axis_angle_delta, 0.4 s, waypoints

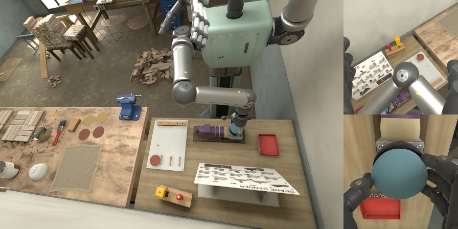R 378 50 116, 0 -1 -100, -100 -9 0, 67, tips 0 -45 145, 23 34 147, 0 40 147, -23 33 146. L 388 -187 774, 69 -39 -61, -58 -80 -15, 126, tips 0 76 145, 23 -74 147, 0 -74 147, -23 -74 147. Base. Camera 823 -91 1087, -46 -24 -85, -12 97 -21

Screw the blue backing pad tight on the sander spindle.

right position: 0.1 0.1 -0.1; rotation: -0.01 -0.01 -1.00 54.0; gripper: 5.2; thumb: 0.0 1.8 -0.2; index: 0.0 -0.9 -0.1; middle: 0.0 -0.8 -0.1; ring: 0.0 -1.0 -0.2
left position: 0.0 0.0 0.0
base: 0.0 0.0 0.0
